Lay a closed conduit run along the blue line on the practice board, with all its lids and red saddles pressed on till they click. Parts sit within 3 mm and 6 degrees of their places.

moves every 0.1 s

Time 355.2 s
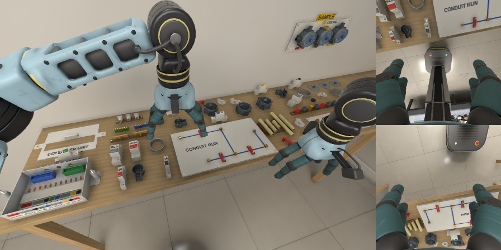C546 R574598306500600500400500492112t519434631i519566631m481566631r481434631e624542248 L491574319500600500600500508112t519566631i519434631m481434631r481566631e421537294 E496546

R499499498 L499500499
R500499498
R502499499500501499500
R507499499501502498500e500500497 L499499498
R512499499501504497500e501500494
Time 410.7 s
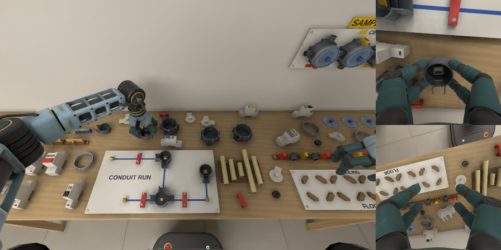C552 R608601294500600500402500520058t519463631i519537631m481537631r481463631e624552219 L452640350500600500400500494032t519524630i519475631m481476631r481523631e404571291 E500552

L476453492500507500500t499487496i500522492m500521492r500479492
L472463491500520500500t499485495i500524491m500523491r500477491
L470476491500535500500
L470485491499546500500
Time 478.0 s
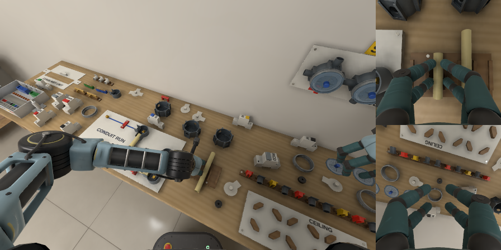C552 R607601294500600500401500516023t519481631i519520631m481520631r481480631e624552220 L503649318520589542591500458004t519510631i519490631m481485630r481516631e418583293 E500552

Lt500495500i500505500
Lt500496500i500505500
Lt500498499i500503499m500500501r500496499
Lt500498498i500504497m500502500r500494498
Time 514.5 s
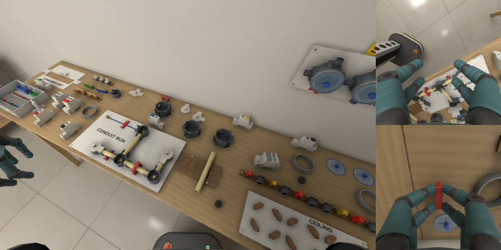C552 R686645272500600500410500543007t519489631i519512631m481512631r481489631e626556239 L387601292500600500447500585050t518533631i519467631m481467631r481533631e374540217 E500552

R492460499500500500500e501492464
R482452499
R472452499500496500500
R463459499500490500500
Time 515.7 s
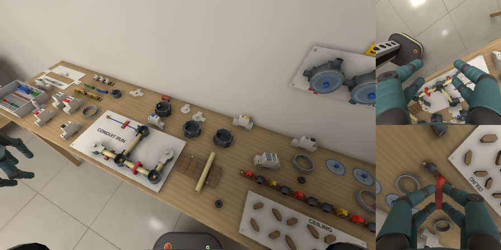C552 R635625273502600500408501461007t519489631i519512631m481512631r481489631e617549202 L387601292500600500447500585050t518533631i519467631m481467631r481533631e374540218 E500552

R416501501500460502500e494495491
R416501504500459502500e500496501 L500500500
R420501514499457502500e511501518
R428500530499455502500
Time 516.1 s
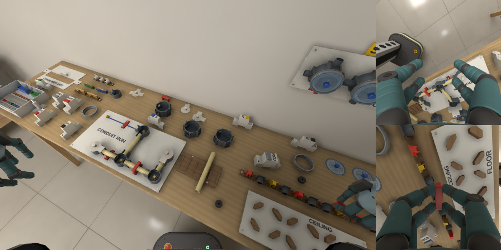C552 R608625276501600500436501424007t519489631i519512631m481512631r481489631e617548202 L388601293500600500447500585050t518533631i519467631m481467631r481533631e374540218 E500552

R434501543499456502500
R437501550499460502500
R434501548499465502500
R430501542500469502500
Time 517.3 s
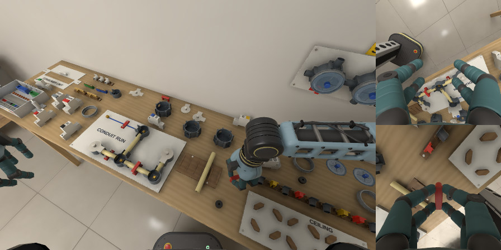C552 R535625295501600501532500405007t519489631i519512631m481512631r481489631e611558279 L388601292500600500447500585050t518533631i519467631m481467631r481533631e374540217 E500552

R429500457499470501500
R435500448499466501500
R438500446499462501500
R436501450499457501500
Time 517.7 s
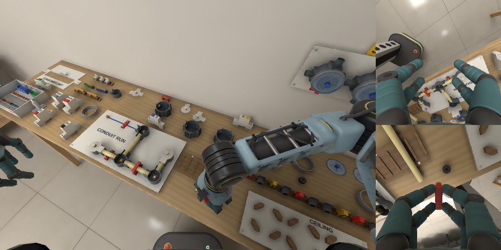C552 R513625280501600501566500425007t519489631i519512631m481512631r481489631e589562296 L388601292500600500447500585050t518533631i519467631m481467631r481533631e375540217 E500552

R431501462499455501500
R426500476499456501500
R422500487499459501500
R421500493499461501500
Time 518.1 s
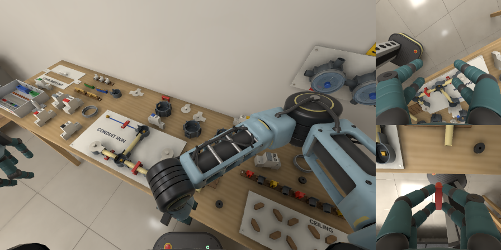C552 R488625273501600501594499465007t519489631i519512631m481512631r481489631e561564304 L388601292500600500447500585050t518533631i519467631m481467631r481533631e375540217 E500552

R427500495499464501500
R437500496499469501500
R455499496499477501500
R475499496
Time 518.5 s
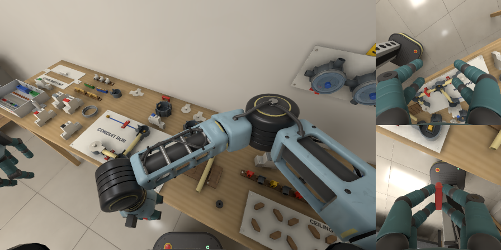C552 R470625272501600500600499496007t519489631i519512631m481512631r481489631e540564301 L388601292500600500447500585050t518533631i519467631m481467631r481533631e375540217 E500552

R490500497
hold
hold
hold
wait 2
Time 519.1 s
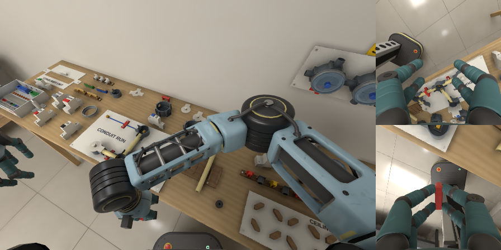C552 R467625272500600500600500501007t519489631i519512631m481512631r481489631e537564300 L388601292500600500447500585050t518533631i519467631m481467631r481533631e375540217 E500552

R502500498
Ri499474487m499476487r499523488
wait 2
Ri499475487m499476487r499523488
Ri499475487m499476487r499523488
Ri499475487m499476487r499523488
Ri499475487m499476487r499523488
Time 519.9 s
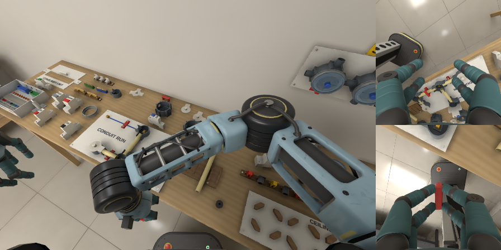C552 R467625272500600500600500501007t519489631i519512631m481512631r481489631e538564300 L388601292500600500447500585050t518533631i519467631m481467631r481533631e375540217 E500552

Ri499475487m499476487r499523488 B501504497
Ri499475487m499476487r499523488 B504511492
Ri499475487m499476487r499523488 B507520485
Ri499475487m499476487r499523488 B510528480
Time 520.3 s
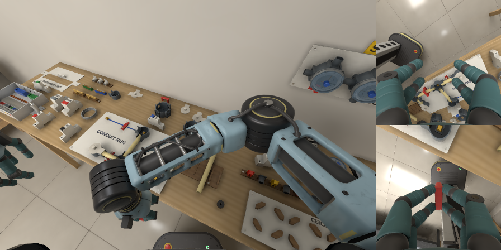C552 R466625272500600500600500501007t519489631i519512631m481512631r481489631e536564301 L387601293500600500447500585050t518533631i519467631m481467631r481533631e373540218 E500552

Ri499475487m499476487r499523488 B513535475
R499500500t501515494i499475487m499476487r499523488 B515541470
Ri499475487m499476487r499523488 B517546466
Ri499475487m499476487r499523488 B519550463
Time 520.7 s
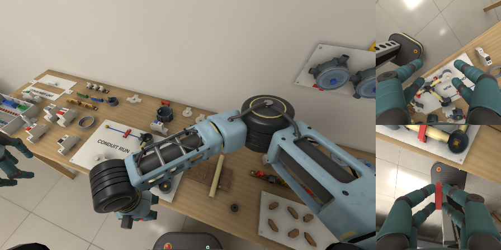C552 R467625272500600500600500501007t519489631i519512631m481512631r481489631e537564301 L388601292500600500447500585050t518533631i519467631m481467631r481533631e375540218 E500552

Rt500515493i499475486m499476486r499523487 B521553460
Ri499475487m499476487r499523488 B522556458
Ri499475487m499476487r499523488 B522557458
Ri499475487m499476487r499523487 B522557458
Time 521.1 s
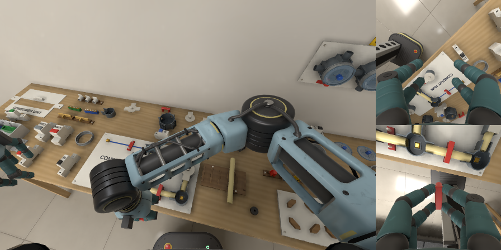C552 R467625272500600500600500501007t519489631i519512631m481512631r481489631e538564301 L388601292500600500447500585050t518533631i519467631m481467631r481533631e375540217 E500552

Ri499475487m499476487r499523487 B521555459
Ri499475487m499476487r499523487 B520552461
Ri499475487m499477487r499523488 B518549464
Ri499475487m499477487r499523488 B517544467
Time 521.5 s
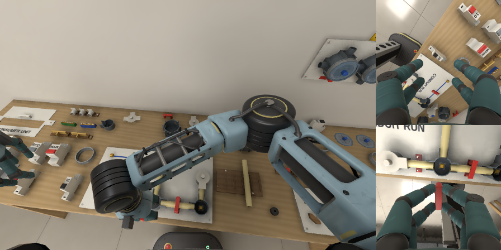C552 R467625272500600500600500501007t519489631i519512631m481512631r481489631e537564301 L388601292500600500447500585050t518533631i519467631m481467631r481533631e373540220 E500552

Ri499475487m499477487r499523488 B515539471
Ri499475487m499477487r499523488 B512532476
Ri499475487m499477487r499523488 B509525481
Ri499475487m499477487r499523487 B506517487
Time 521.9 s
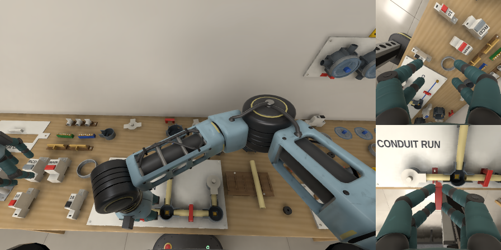C552 R468625271501600500600499501007t519489631i519512631m481512631r481489631e538564300 L389601292500600500447500585050t518533631i519467631m481467631r481533631e375540218 E500552

Ri499475487m499477487r499523487 B503509493
Ri499475487m499477487r499523488
Ri499475487m499477487r499523488
Ri499475487m499477487r499523488
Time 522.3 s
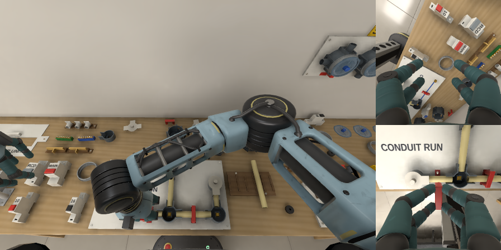C552 R467625272500600500600500501007t519489631i519512631m481512631r481489631e538564301 L388601292500600500447500585050t518533631i519467631m481467631r481533631e375540217 E500552

Ri499475487m499477487r499523488
Ri499475487m499477487r499523488
Ri499475487m499477487r499523488
Ri499475487m499477487r499523487
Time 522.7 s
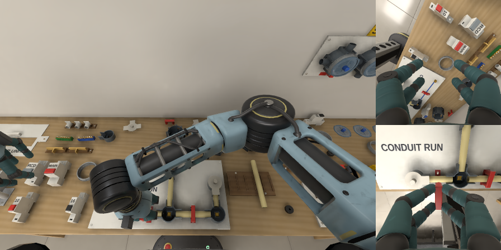C552 R467625272500600500600500501007t519489631i519512631m481512631r481489631e538564300 L388601292500600500447500585050t518533631i519467631m481467631r481533631e375540217 E500552

Ri499475487m499477487r499523487
Ri499475487m499477487r499523488
hold
hold
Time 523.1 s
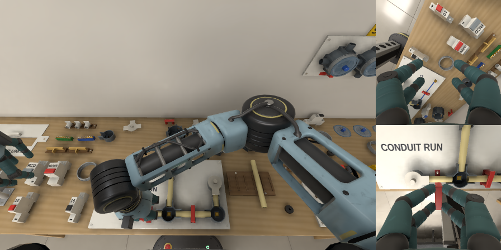C552 R467625272500600500600500501007t519489631i519512631m481512630r481489631e538564301 L388601292500600500447500585050t518533631i519467631m481467631r481533631e375540217 E500552

R500512500
R500524502
R501533503
R501532503
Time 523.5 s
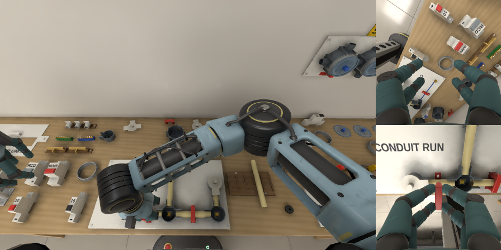C552 R467633273501600500600499501007t519489631i519512631m481512630r481489631e537566300 L388601292500600500447500585050t518533631i519467631m481467631r481533631e375540217 E500552

R501523502
hold
hold
hold
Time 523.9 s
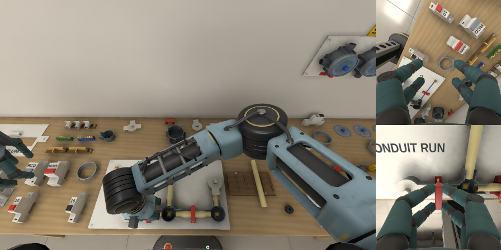C552 R467637273500600500600500501007t519489631i519512631m481512630r481489631e537569299 L388601292500600500447500585050t518533631i519467631m481467631r481533631e375540217 E500552

hold
R501506499500500501500
R501511500
R501515500
R501515500
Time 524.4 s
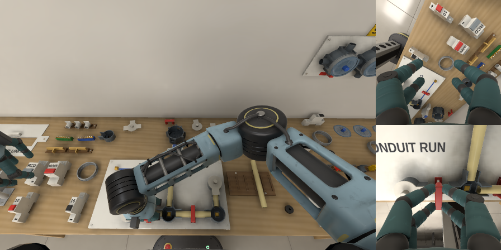C552 R467640273500600500600500501007t519489631i519512631m481512630r481489631e538570299 L388601292500600500447500585050t518533631i519467631m481467631r481533631e375540217 E500552

R501515499
R501513499
R501509499
R501504499
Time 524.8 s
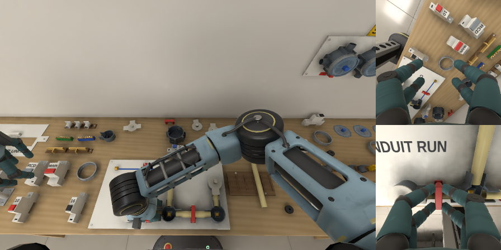C552 R467645273500600500600500501007t519489631i519512631m481512630r481489631e537572298 L388601292500600500447500585050t518533631i519467631m481467631r481533631e375540217 E500552

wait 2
R501500499t500508497i499487495m499488495r499512495
Rt500499500i500500501m500500501r500499500
Rt500498500i500502500m500502500r500498500
R501499499t500496500i500504500m500504500r500496500
